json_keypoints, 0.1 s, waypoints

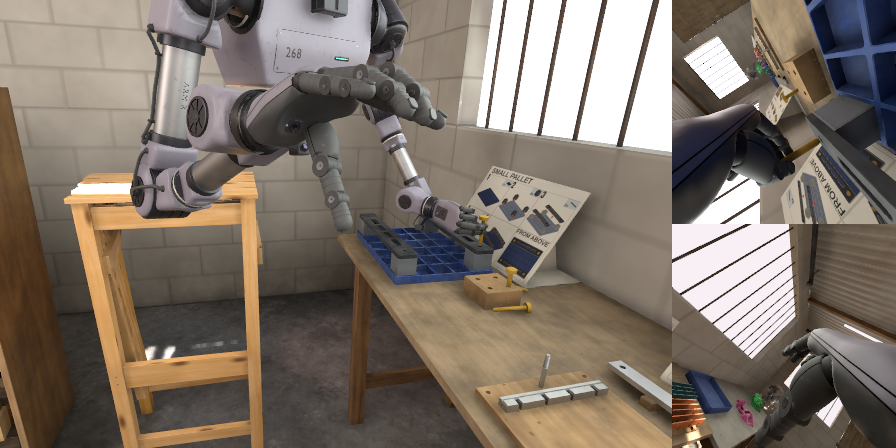R 484 -288 425, 83 -6 -56, 56 16 81, 96, tips 15 -12 123, 26 105 124, 5 106 125, -16 106 122, -40 102 103. L 226 496 143, 70 70 -14, -70 71 5, 4, tips 15 -38 124, 21 -57 126, 5 -56 125, -12 -42 56, -28 -39 52. Base. Camera 690 -540 482, -68 67 -31, 69 72 3
{"right": {"points": [385.3, -281.7, 492.1, 451.9, -297.8, 377.8, 517.0, -279.1, 472.0], "thumb": [15.0, -12.0, 123.1], "index": [25.9, 105.5, 124.4], "middle": [5.0, 106.3, 125.3], "ring": [-16.1, 106.2, 121.7], "little": [-39.7, 102.1, 103.2]}, "left": {"points": [141.9, 411.7, 160.4, 217.4, 504.3, 143.8, 234.1, 487.3, 142.5], "thumb": [14.6, -37.7, 124.4], "index": [21.3, -57.3, 125.5], "middle": [5.0, -55.9, 125.1], "ring": [-11.7, -42.2, 55.9], "little": [-27.6, -39.4, 51.7]}, "base": [0.0, 0.0, 0.000]}

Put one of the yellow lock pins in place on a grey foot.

{"right": {"points": [385.9, -282.3, 491.5, 452.6, -298.4, 377.2, 517.6, -279.6, 471.4], "thumb": [15.0, -11.9, 123.1], "index": [25.9, 105.4, 124.4], "middle": [5.0, 106.2, 125.3], "ring": [-16.1, 106.2, 121.8], "little": [-39.7, 102.0, 103.2]}, "left": {"points": [142.0, 411.6, 134.0, 218.7, 502.8, 116.9, 232.7, 488.6, 115.8], "thumb": [17.3, -54.7, 118.1], "index": [20.3, -47.8, 122.0], "middle": [5.0, -47.4, 121.2], "ring": [-11.5, -41.8, 56.6], "little": [-27.2, -39.1, 52.4]}, "base": [0.2, 0.0, 0.000]}
